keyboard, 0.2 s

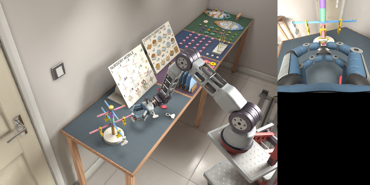R -32 1167 1138, -82 27 -51, -53 0 85, 15, tips 18 -16 131, 18 15 131, -18 8 128, -18 -8 128. Base. Camera 2047, 0 64 76, 100 0 0

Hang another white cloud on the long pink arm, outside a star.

> thumb 0 -3 1 index 0 4 1 middle 0 1 0
